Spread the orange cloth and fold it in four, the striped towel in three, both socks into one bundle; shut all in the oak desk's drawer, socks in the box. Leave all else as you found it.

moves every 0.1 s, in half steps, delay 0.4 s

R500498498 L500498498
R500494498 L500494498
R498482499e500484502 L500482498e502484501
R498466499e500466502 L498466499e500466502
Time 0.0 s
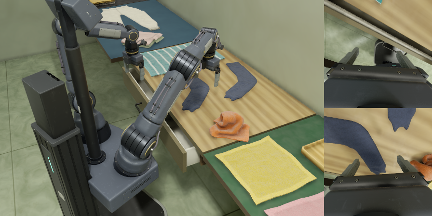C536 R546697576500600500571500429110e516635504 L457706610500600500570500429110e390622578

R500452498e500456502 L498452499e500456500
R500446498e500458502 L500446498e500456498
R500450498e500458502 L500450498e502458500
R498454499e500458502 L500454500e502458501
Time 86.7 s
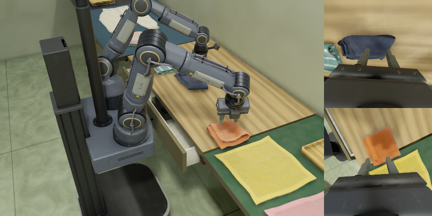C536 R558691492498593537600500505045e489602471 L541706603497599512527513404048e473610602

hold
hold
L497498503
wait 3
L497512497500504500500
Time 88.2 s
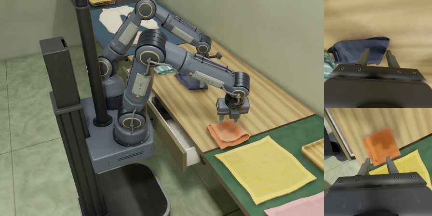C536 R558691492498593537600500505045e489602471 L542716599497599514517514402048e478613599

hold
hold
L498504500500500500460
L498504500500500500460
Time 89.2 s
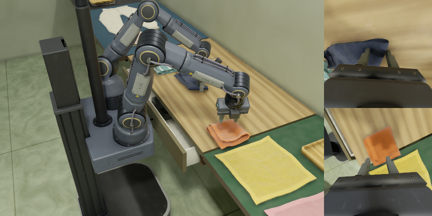C536 R558691492498593537600500505045e489602471 L542720598498599514515514402039e481616598

L496506501500500500494
L496506501500500500495
hold
hold
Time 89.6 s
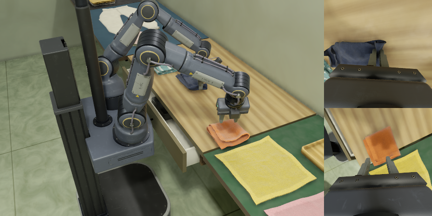C536 R558691492498593537600500505045e489602471 L542720598498599514515514402013e481615598

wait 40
L493490506496496499500
L490472511491490496500
L487446524484484493500
L482424535479478491500
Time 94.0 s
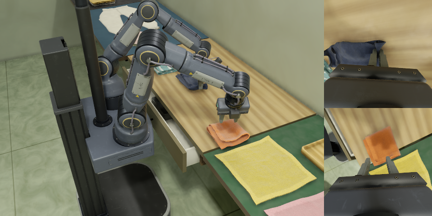C536 R558691492498593537600500505045e489602471 L542720598498599514515514402006e481615598

L475416551476472487500
L469428561474470488500
L467448576470466487500
L464476581470466487500
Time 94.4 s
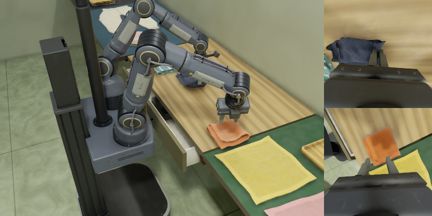C536 R558691492498593537600500505045e488602471 L540712601501600506524506403006e476612602

L463510577470466487500
L468536565472466486500
L476552553476470487500
L483554539481476490500
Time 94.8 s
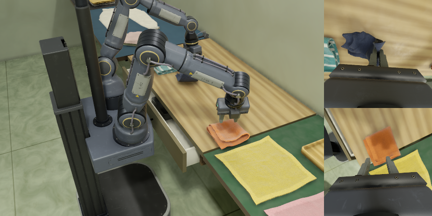C536 R558691492498593538600500505045e489602471 L534699615512599488545484412006e460606614

L489544523486484493500
L493530512493490496530
L495514505497494497500
hold
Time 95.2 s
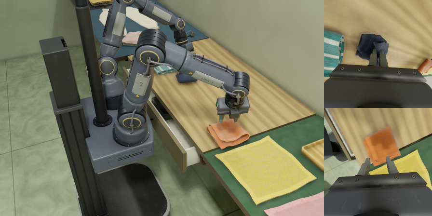C536 R558691492498593537600500505045e489602471 L528707628525593473561463429006e452607625

hold
hold
hold
hold
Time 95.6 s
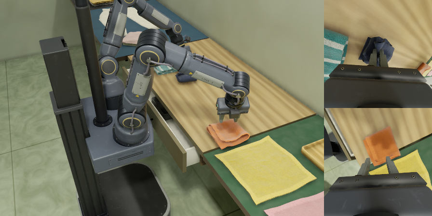C536 R558691492498593537600500505045e489602471 L527712631530591470564458436006e452609629

hold
hold
hold
L500500498
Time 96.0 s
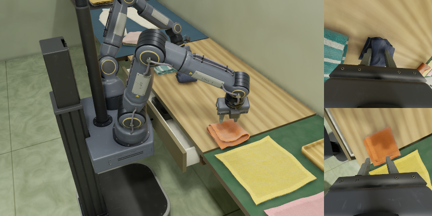C536 R558691492498593537600500505045e489602471 L527712631530591471564458436036e452609629

hold
L500498498
hold
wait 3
R488492511494500499540 L493492506
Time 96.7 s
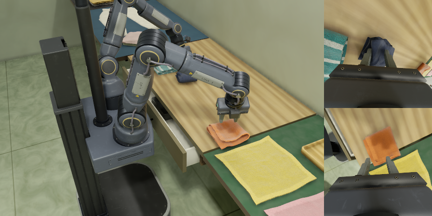C536 R558691492498593537600500505045e489602471 L527712630530591471564458436036e452609629

R479484524485502499540 L486480511
R471476534479502499540 L480458519
R471476534477502499540 L476436520500502500500
R477482524484502500540 L480418513500504500500
R488490511492502500540 L486414503502510501500
R495498503498500500538 L489434486509522502500
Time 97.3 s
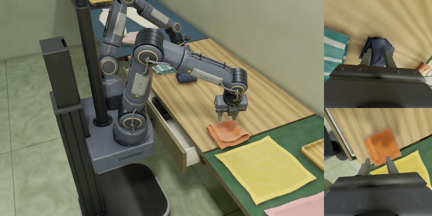C536 R556690495499594533600500504045e486601471 L526711632530591471564458436036e450609629

L491460469513536503500
R498498500500500500500 L489484455519550504500
L490500447521558503500
L489508443521562503500
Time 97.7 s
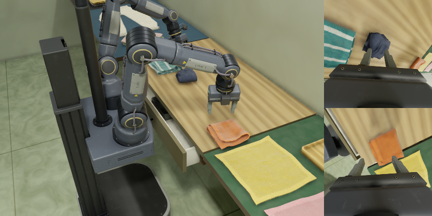C536 R552686500500598521600500503085e481600471 L522695635529591470562459433036e442604626

L489510443524562505500
L491508443524562505500
L491508443523562503500
L489508443521562503500
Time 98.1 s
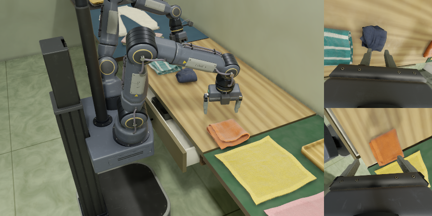C536 R552686500500598521600500503110e481600471 L521690626517595475536470412036e441603623

L490510441521562503492
L490512432519558502500
L491514418515558501500
L492518405506556501500
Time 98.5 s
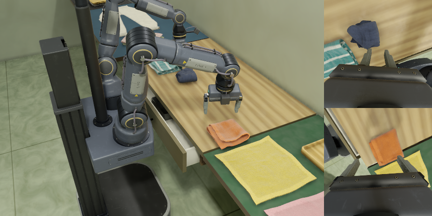C536 R552686500500598521600500503110e481600471 L519692614505599486493487401036e444602620

L494522395502556501500
L495524390500556500500
L493524384500556500500
L495522390498554500500
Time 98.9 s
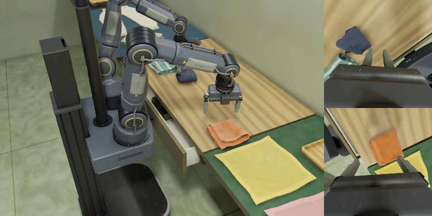C536 R552686500500598521600500503110e481600471 L517695599500600499450500413028e448602616

L494520397498550500500
L494516423498538499500
L496510450500526498500
L496504476
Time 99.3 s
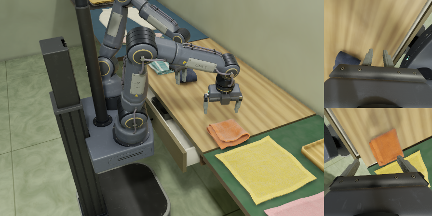C536 R552686500500598521600500503110e481600471 L516700576500600501420500441028e457603610

hold
hold
L499498502
hold
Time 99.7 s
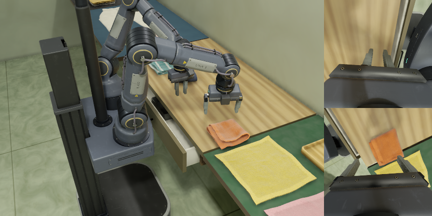C536 R552686500500598521600500503110e481600471 L515704559500600500406500467028e465605604

hold
L499498502
hold
hold
hold
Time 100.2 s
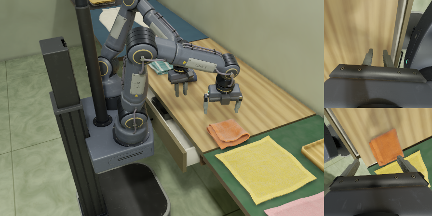C536 R552686500499598521600500503110e481600471 L515704558500600500405500467028e465606603

B498502500
B492506502
R496498501 B484513504
B475519506
L495498503 B467526508
B460530510
B454535511
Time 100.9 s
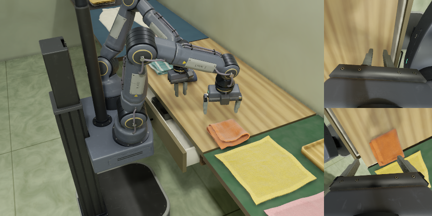C536 R551686500499598521600500503110e479600472 L514704559500600500406500467028e463605604

B451537512
B447541513
B445542514
B446541513
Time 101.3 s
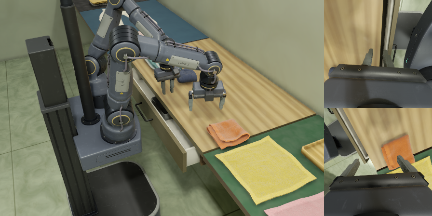C536 R535686508499598521600500505110e464600477 L497704565500600500406500465028e445605609

B448539513
B451538512
B456534511
B461530510
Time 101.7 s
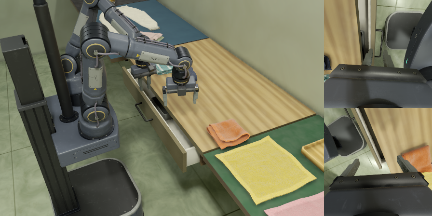C536 R508686518498598521600500509110e440600485 L469704574500600500408500461028e415605616

B468524508
B476519506
B485512504
hold
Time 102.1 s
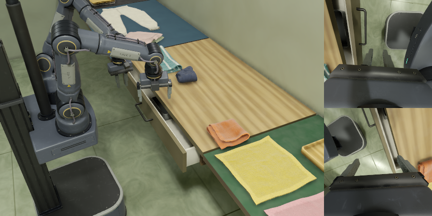C536 R483686528498598521599500513110e416600492 L441704582500600500409500458028e387606622

hold
hold
hold
hold
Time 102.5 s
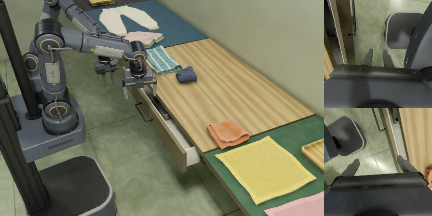C536 R470686532497598521599500514110e404600495 L427704586500600500410500456028e372605625

L508510500503500493500
L525528500505502486500
L545550500509502477500
L563566497513504470500
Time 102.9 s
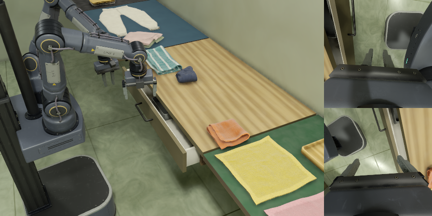C536 R470686532497598521599500515110e404600495 L427704586500600500410500456028e372606625

L573578497516504463500
L575580497517504461500
L573580497516504463500
L566572499513504470500
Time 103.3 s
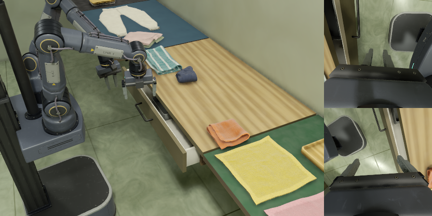C536 R470686532497598521599500515110e403600495 L433710586509600504410510457028e375607622

L552562504509502477500
L539552507505502486500
L527542508
L521540509
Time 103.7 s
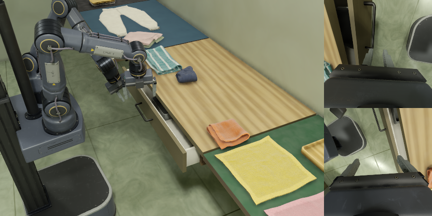C536 R470686532497598521599500515110e403600495 L449727585534593515415537463028e386612604

L519538510
L516536508500500498500
L512526505
L507514503500500498479
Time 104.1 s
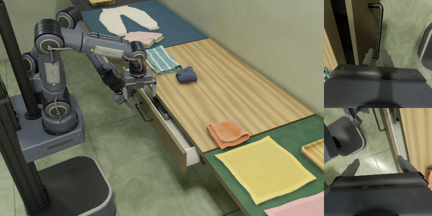C536 R470686532497598521599500515110e403600495 L458739586544588519419547466028e394621590

L503506503
hold
hold
hold
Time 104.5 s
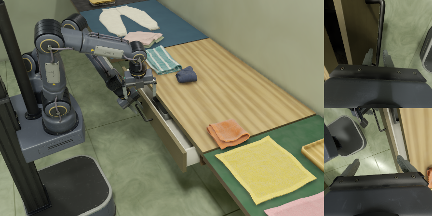C536 R470686532497598521599500515110e403600495 L462747588544588518419548466028e398627587

hold
hold
hold
hold
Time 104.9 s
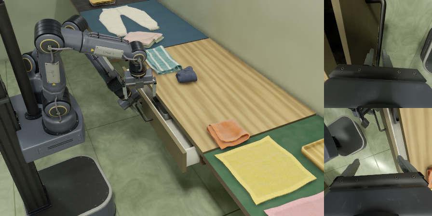C536 R470686532497598521599500515110e403600495 L463748588545588518419548466015e399628586

hold
L491498498499500502500
L482498494497500507500
L464498486495500514500
L443500476492500518500
L425500468489500525500
L416500464487500530500
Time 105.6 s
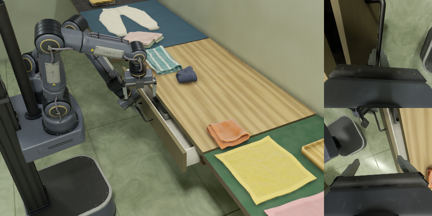C536 R470686532497598521599500515110e403600495 L462748588544588518419547465010e399628587

L407500462485500532500
L402500459485500532500
L398502458485500532500
L398502458487500530500
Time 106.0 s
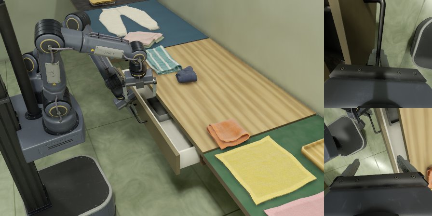C536 R470686532497598521599500515110e403600495 L453748584531594513413534463010e399626596

L400502460488500528500
L407502464489500525500
L419502470492500520500
L435504476495500514500
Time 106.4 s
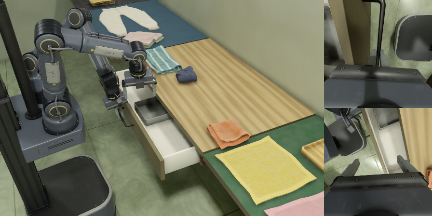C536 R470686532497598521599500515110e403600495 L435748576511599504409512461010e399625607

L448504481496500509500
L462504488497500507518
L474504494
hold
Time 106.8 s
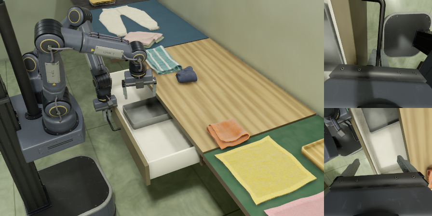C536 R470686532497598521599500515110e403600495 L420748570498600499408497461010e399625610

hold
hold
L494500499499500502500
L498500500
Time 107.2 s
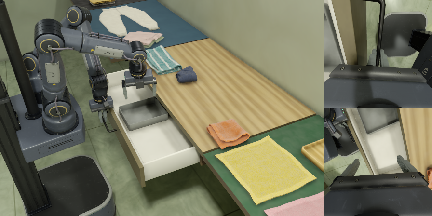C536 R470686532497598521599500515110e403600495 L416748568496600498408495461010e398624609

hold
hold
hold
L498486500
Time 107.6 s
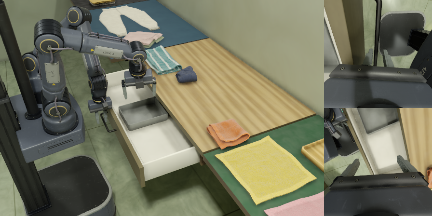C536 R470686532497598521599500515110e403600495 L414748568494600497408494461028e399625609

L500472500
L500450502
L501432504
R499498504 L500412502501500496500
R502500510500504500500 L500402502503500493500
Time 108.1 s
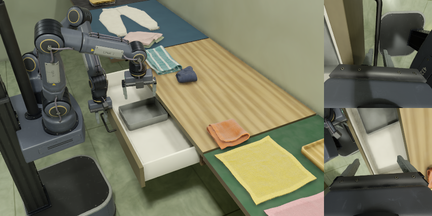C536 R470686532497598521599500515110e403600495 L414747568494600497408493461028e399624609

R515502527501512498500 L499402513503500493500
R528504549503518497500 L498410527503500493536
R540508573507526496500 L498432554
R549510587509534496500 L500450580500498498500
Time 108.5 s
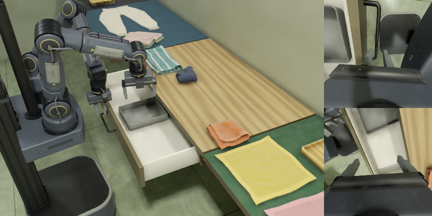C536 R470686532497598521599500514110e404600495 L415734568495600497408495461028e391617615

R556512596507538496500 L501462598498498499500
R556510596507538494500 L500470605498498499500
R556510596509538494500 L501472607
R558510595509538494500 L500472611500498498500
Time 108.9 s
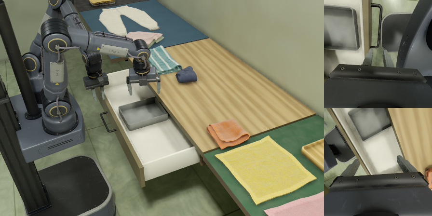C536 R476688542501597523600498502110e409601498 L415715574500600499408500461032e377608622

R556512596509538494500 L501472609498498499500
R556512596509538494500 L501472609498498499500
R555510594509538494500 L501472609
R557510593509538494500 L501472607498500499500
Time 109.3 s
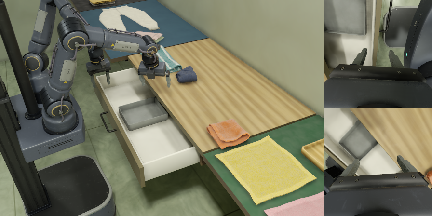C536 R489690562511596527596496473110e421604507 L416708596501600497409500460064e363605635

R558510595509538494500 L502474604498498499500
R558512595509538496500 L502476596
R557512593509538496500 L501482572500500498500
R557510591509538494500 L499486548
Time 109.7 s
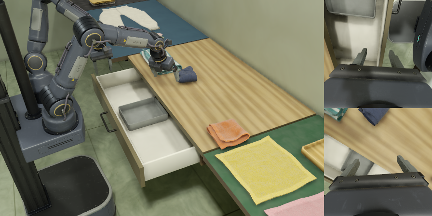C536 R501693583522593528585496447110e430608522 L416702619502600495409500458064e350604642

R554510590507536494500 L500492525
R548508579507532494500 L499496506
R537506561505524497500
R523502538503516497500
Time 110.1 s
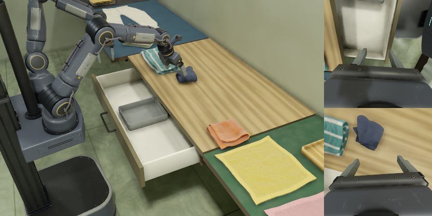C536 R513696604532591526567497426110e437617541 L417697639503600493409500458064e344604645

R512502516503508497500
hold
R500498498
hold
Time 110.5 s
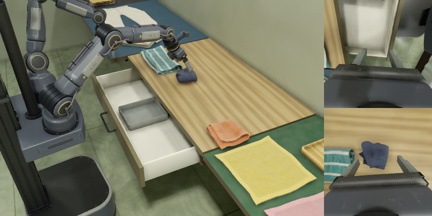C536 R524698621541589521548499412110e440631559 L417696643503600493409500458064e344605645

hold
hold
R499498496 L499500496
R501498496
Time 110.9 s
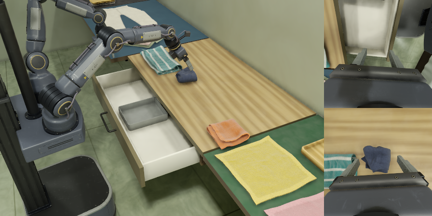C536 R525699623542588521544500410110e441633561 L417696643503600494409500458064e344605645

hold
L500498498
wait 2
R494510501499500502500
R491526504496500507500
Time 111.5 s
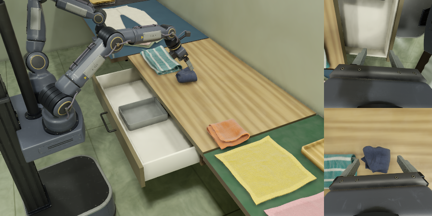C536 R526699623542588521545500410110e441633561 L417696642503600494409500458064e344605645

R491544506496500509500
R497556505496500507500
R506560501497500505500
R514558497
R513548493
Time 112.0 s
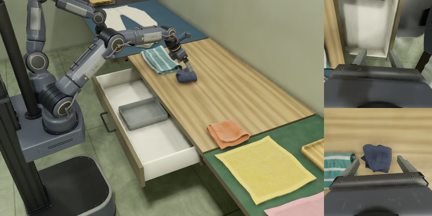C536 R525703624539590519545500410110e442635562 L417696642503600494409500458064e344605645

R507536496
R503524497
R501516498
R500508498
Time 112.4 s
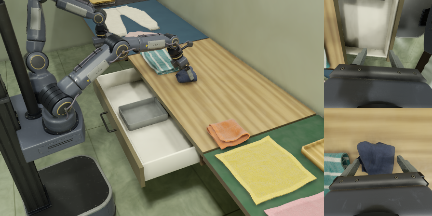C536 R527715624536591518544499410110e445644565 L417696642503600494409500458064e344605645

hold
hold
R497506497498502500460
R497506497498502500460
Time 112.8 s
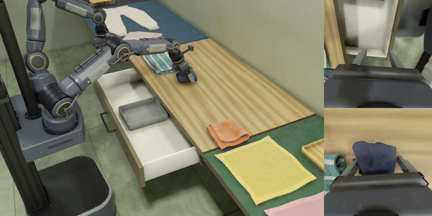C536 R527719624537591518545500411110e447647565 L417696642503600494409500458064e344605645

R499506496498500499460
R499506496498500499460
R499506494496500499490
R499506494496500501490
R499506494498500500490
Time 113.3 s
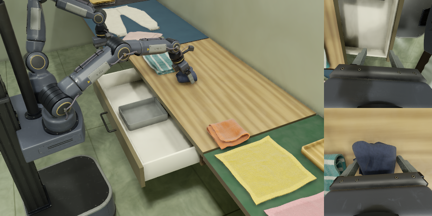C536 R527720624536591519544501410102e447647565 L417696642503600494409500458064e344605645

R499506494498500500490
R499506496496500499490
hold
hold
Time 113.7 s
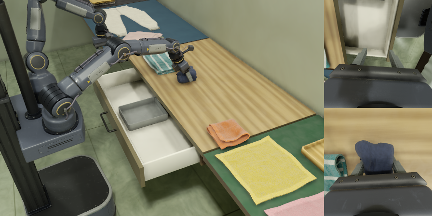C536 R527719624537591519544501410070e447647565 L417696642503600494409500458064e344605645

R499506494498500500490
R497506495498500500490
R499506494498500500490
hold
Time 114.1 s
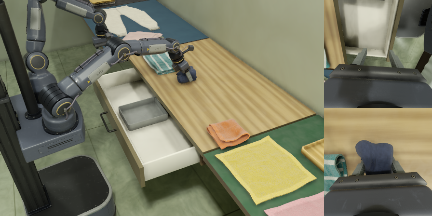C536 R528719624537591519544500410060e447647565 L417696642503600494409500458064e344605645

R497506495498500500490
R497506495498500500490
R497506497498500500490
R497506497498500500490
